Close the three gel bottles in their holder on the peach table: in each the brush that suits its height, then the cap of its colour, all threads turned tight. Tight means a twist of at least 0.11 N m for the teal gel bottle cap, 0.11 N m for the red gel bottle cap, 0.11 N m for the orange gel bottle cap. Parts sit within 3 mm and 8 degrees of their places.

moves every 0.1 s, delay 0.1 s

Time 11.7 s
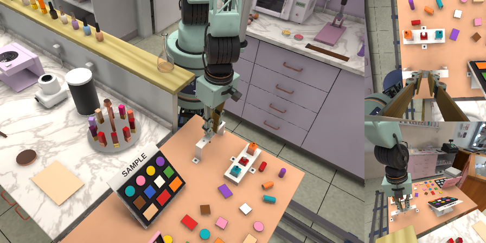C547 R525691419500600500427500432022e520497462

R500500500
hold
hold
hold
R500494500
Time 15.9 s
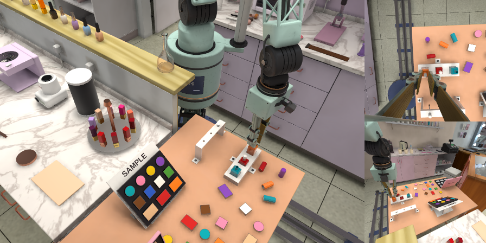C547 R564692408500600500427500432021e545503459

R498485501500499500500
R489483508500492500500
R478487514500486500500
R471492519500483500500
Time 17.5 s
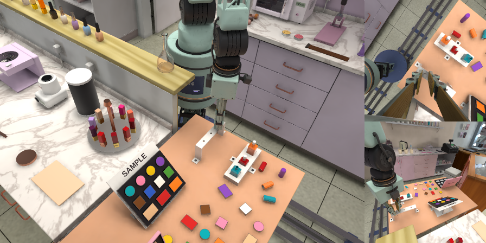C547 R532691428500600500484500401021e526495466

hold
R500500500500500500488
hold
hold
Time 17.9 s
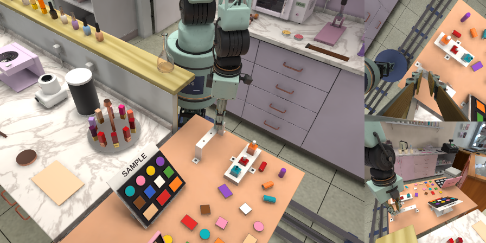C547 R532691428500600500484500401021e526495467

hold
hold
hold
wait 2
R500490500
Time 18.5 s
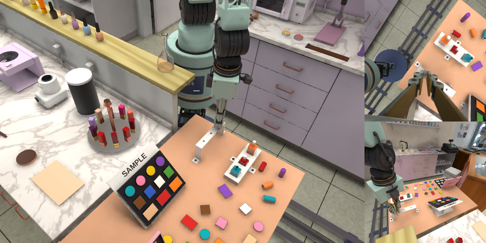C547 R532691428500600500484500401010e526495467

R500478500
R500462501
R501455497
R506462480
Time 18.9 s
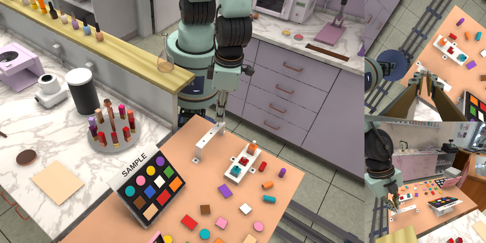C547 R532677428500600500484500401010e523487481

R512478459
R516493445
R517498444
R516502444
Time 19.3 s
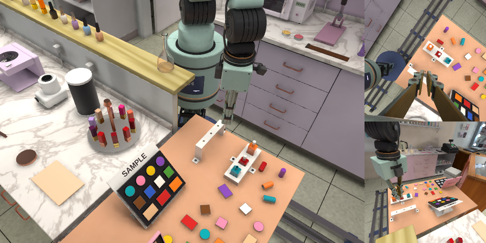C547 R538671409500600501484501401010e526490475

R516506444
R515513448
R513521454
R509526470
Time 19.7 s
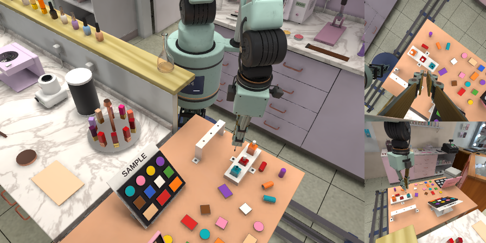C547 R544676388499600502484502401010e530500459

R505524485
R502515496
R500506498
hold
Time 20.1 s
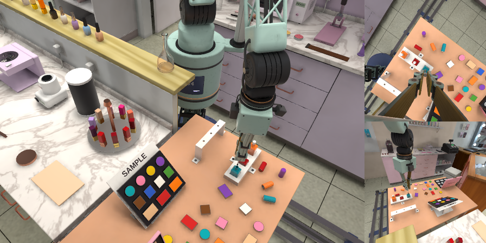C547 R546682384500600501484501401010e531504453

hold
R500506500
R500512501
R500518500
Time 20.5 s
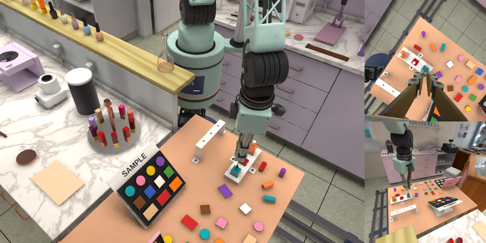C547 R546684384500600500484500401010e532505452

R500520500
R500522500
R500521500
R500515500
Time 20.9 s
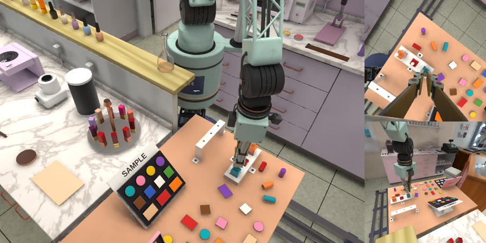C547 R546693384500600501484500401010e533510446

R500508500
R500503500
hold
hold
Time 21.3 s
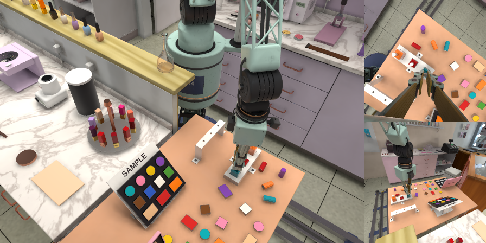C547 R546695384500600500484500401010e533511445

R500500500500500500511
hold
hold
hold
hold
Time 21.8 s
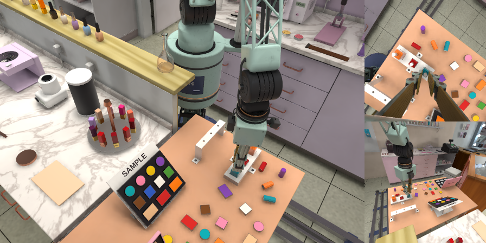C547 R546695384500600500484500401022e533511445

hold
R500497500
R500493500500500500513
R500487500
R502484500500499501500
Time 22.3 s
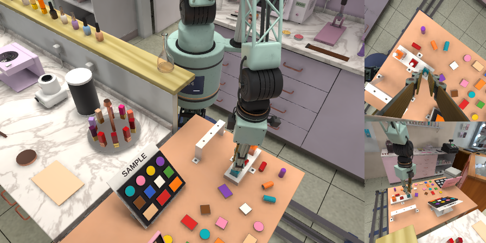C547 R546693384500600500484500401022e533509447

R512485498501495506500
R524488496502491512500
R532493494501489517500
R533496494501488518500
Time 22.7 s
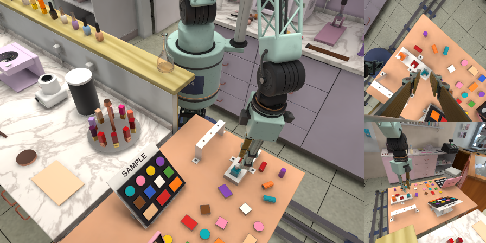C547 R554687383486599501495500400035e543509450

R533499494500488518500
R533501493499488517500
R534503494498488517500
R533506494497487517500
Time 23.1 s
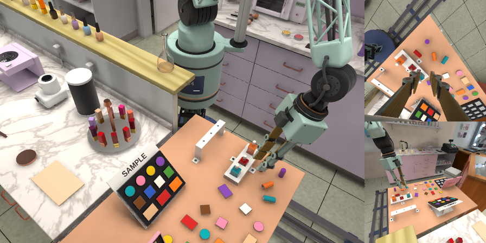C547 R567687380463593496512501401035e564517449

R531511495496487517500
R528516495496488516500
R524523495495488516500
R517528497494488515500
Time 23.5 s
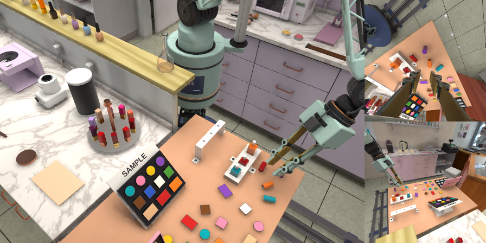C547 R579693378445582484529501404035e584529448

R511528498494488514500
R505523499495490511500
R502515500497494506500
hold
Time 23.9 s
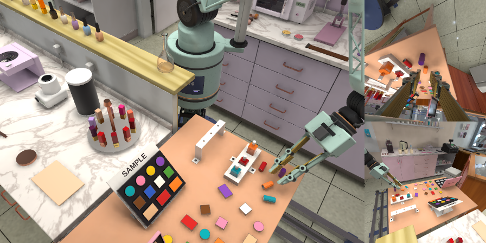C547 R582703378435571472541500409035e598541447

R499500500
hold
R499501500
R497504499
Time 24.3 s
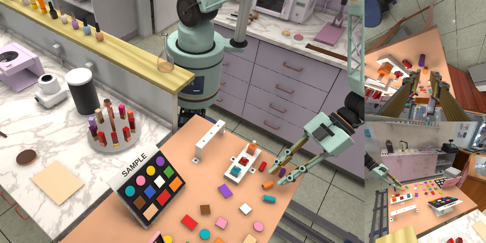C547 R582703378436571471541500409035e598541447

R494508497
R490512495
R488513495
R490511496
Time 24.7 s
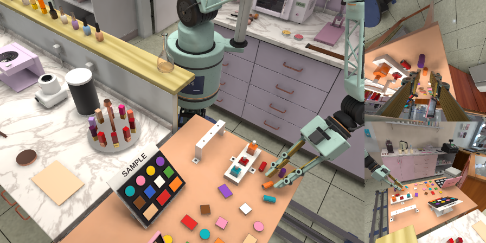C547 R578707376436571471541500409035e597543444

R494507497
R497503499
R499501500
hold
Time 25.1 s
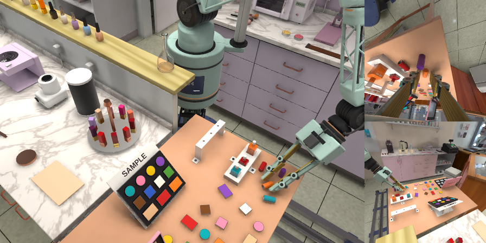C547 R576709375436571471541500409035e596544443

hold
hold
R500500500500500500480
hold
hold
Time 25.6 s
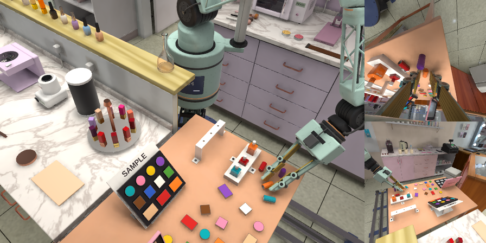C547 R577709375436571471541500409021e596544443

hold
hold
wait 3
R500496500
R500491500500500499500
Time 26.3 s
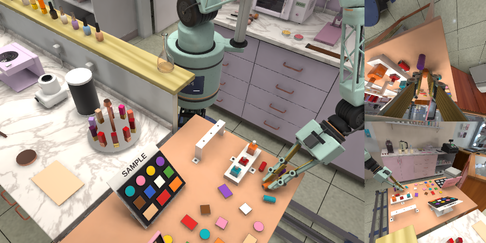C547 R577709375436571471541500409018e596544443

R500486500503497494500
R500484500506493488500
R499482501509491483500
R499481502510491482500
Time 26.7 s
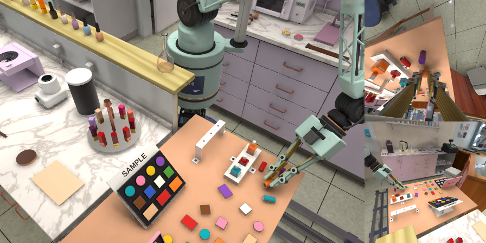C547 R577703375445578471547500412018e586532447

R499481503511491483500
R499482504511492483500
R498483504511492484500
R497485505511492485500
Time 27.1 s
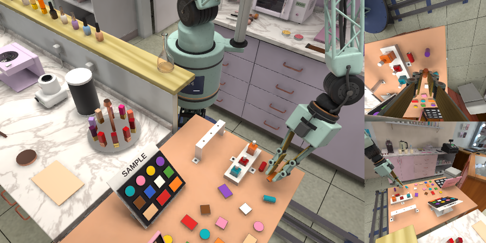C547 R576695377468592477558500418018e569517451

R497486505510493487500
R496487506510493488500
R496488507511493488500
R495489509511493487500
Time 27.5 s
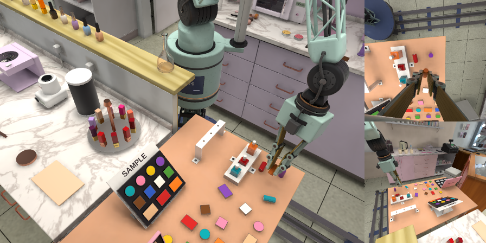C547 R575690379486598487567500425018e556511453

R495490510512493487500
R493491512513492488500
R493493513514491487500
R492496516515491487500
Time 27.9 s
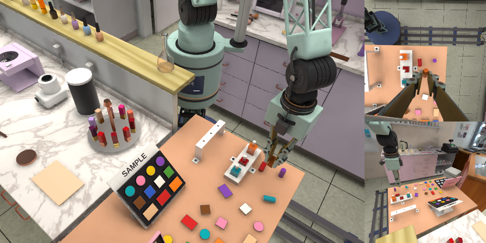C547 R573686384502600503574500433018e545509450

R491497516515491487500
R492498516516491488500
R491499517517491488500
R491501517517491489500
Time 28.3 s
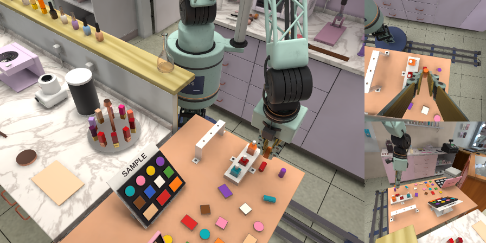C547 R569684391517596524582500443018e536513443

R491502517517491489500
R491501518518491490500
R490501517518491491500
R490502517518490492500
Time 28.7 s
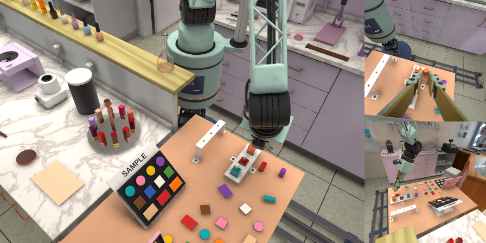C547 R565684398525585547589499454018e531523431

R491504517518491493500
R494505511513494495500
R497506505507497497500
hold
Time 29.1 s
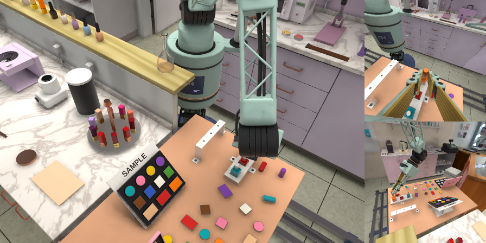C547 R562685403526571565593500464018e530534422

R500503500
R500501500
hold
hold
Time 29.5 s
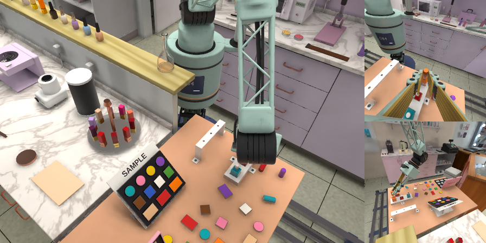C547 R562686403526571566593500464018e530535421

R500502500
R500504500
R500507500
R500509499
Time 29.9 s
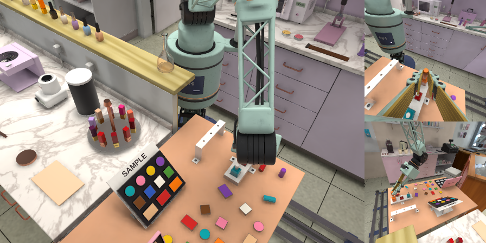C547 R562688403525571566593500464018e530536420

R500508499
R499507499
R500504500
R501502500
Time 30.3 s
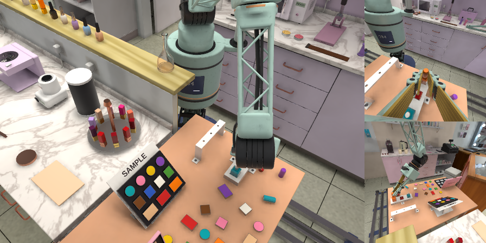C547 R562691403526570566593500464018e530538419

R502501501499500501500
R501502502
R500502502
R498502501
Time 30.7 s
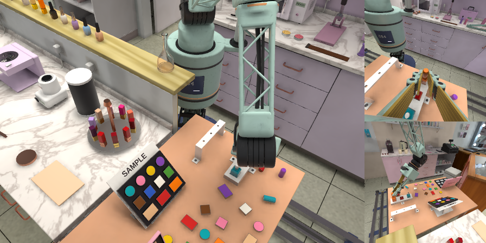C547 R562691403525571566593500464018e531537419

R499503500
R500504499
R501504499
hold
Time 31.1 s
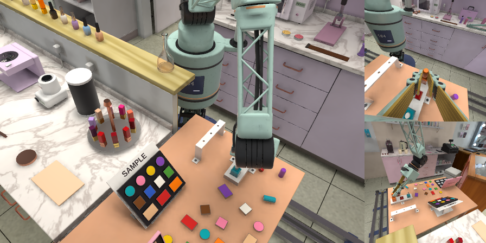C547 R562692403525570566593500464018e531539418

hold
R500502500499500500510
R500502500500500500509
hold
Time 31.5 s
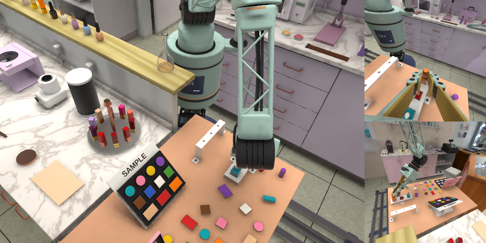C547 R562692403525571566593500464022e531539418

hold
hold
hold
R501499501493500502500
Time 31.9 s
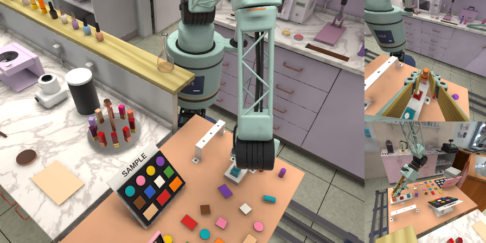C547 R562692403525571566593500464027e531539418

R501498503486500505500
R502495505482500507500
R501496503482500508500
R501497504482500507500
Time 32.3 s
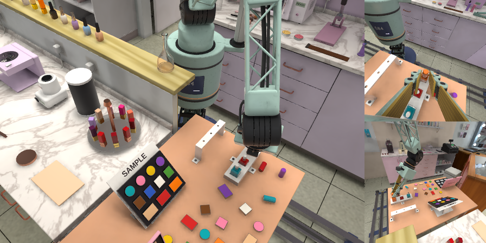C547 R563692404519585550593500464027e534524431

R502496505482500507500
R501496504482500507500
R502496504483500508500
R501497503483499508500
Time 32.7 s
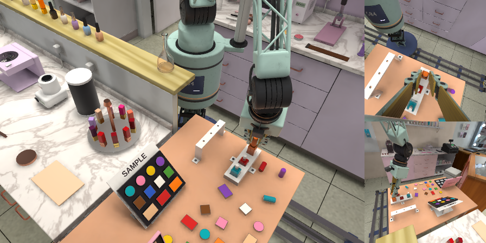C547 R563690406512595530593499464027e537514443

R502497504483499508500
R501496504483500507500
R502496504484500507500
R501497502489500504500
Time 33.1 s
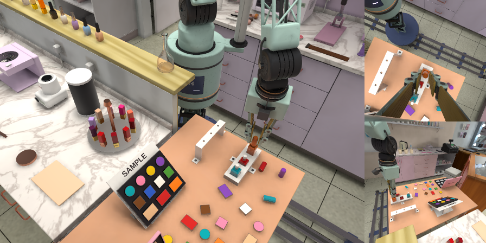C547 R564689408502600504593500464027e543502460

hold
R499500499500500501500
hold
hold
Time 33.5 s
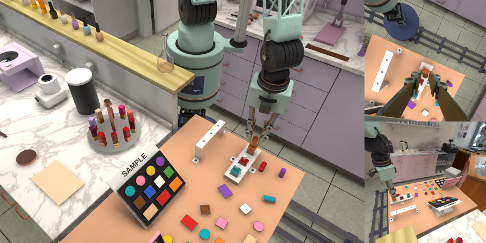C547 R564689408500600500593500464027e544501462

R500500500500500500488
R500500500
hold
hold
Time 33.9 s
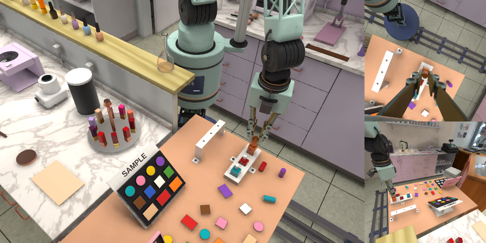C547 R564689408500600500593500464018e544501462

hold
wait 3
R500501500500516500500
R500501500500533500500
R500502500500541500500
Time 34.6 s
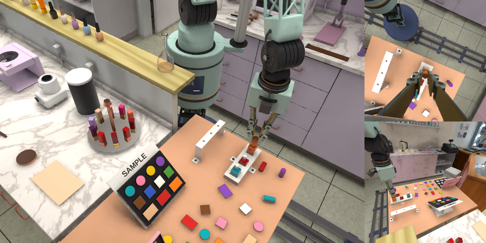C547 R564689408500600500587500451018e544501462

R500502500500542500500
R500502500500541500500
R500503500500541500500
R500503500500541499500
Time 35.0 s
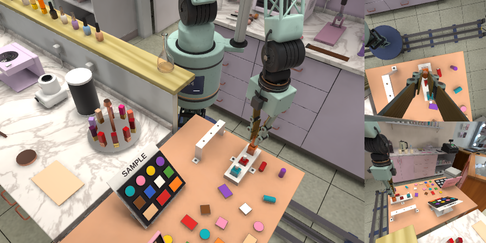C547 R564689408500600500544500410018e544501462

R500503500500541499500
R500503500500542500500
R500503500500542500500
R500503500500541500500
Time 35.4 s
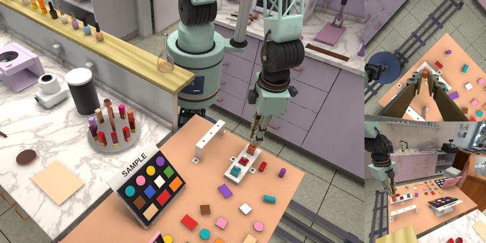C547 R564689408500600500485500401018e544501462

R500503500500541499500
R500503500500542500500
R500503500500541500500
R500503500500541500500
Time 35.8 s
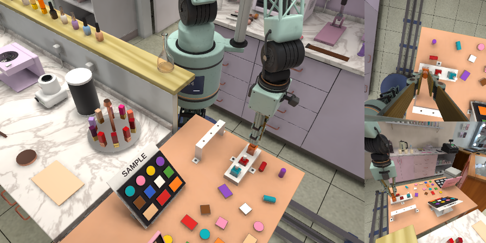C547 R564689408500600500432500427018e544501462

R500503500500541500500
R500503500500541500500
R500503500500542500500
R500503500500542500500
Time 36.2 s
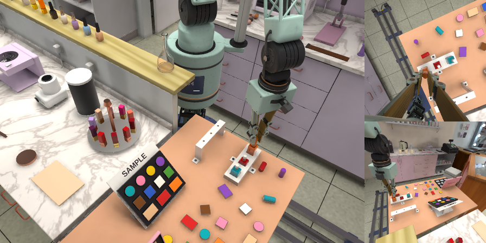C547 R564689408500600500402500478018e544501462

R500503500500541500500
R500503500500541500500
R500503500500541500500
R500503500500541500500
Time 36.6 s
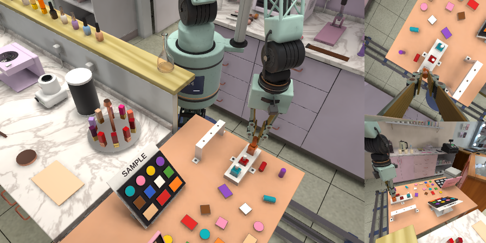C547 R564689408500600500407500537018e544501461

R500503500500542500500
R500503500500542500500
R500503500500541499500
R500503500500541500500
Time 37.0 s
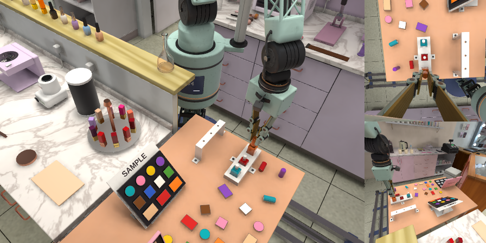C547 R564689408500600500445500583018e544501461

R500503500500541500500
R500503500500541500500
R500503500500542500500
R500503500500542500500
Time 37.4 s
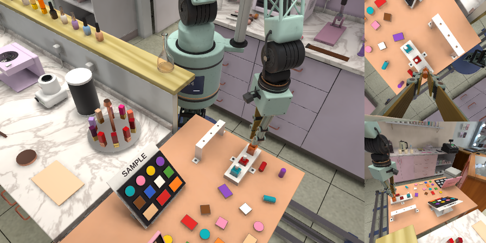C547 R564689408500600500501500600018e544501461

R500503500499541500500
R500503500500541499500
R500503500500541500500
R500503500500541500500
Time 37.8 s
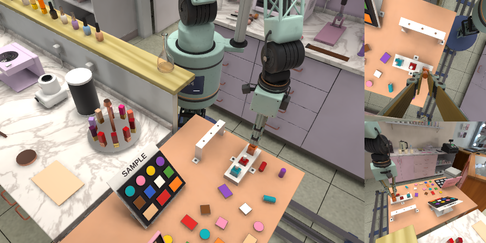C547 R564689408500600500558500582018e544501461

R500503500500539500500
R500503500500525500500
hold
R500502500500501500500
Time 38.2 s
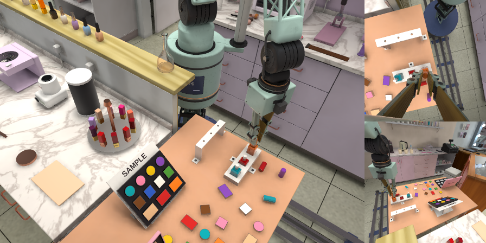C547 R564689408499600500587501549018e544501461

hold
R500502500500500500500
hold
hold
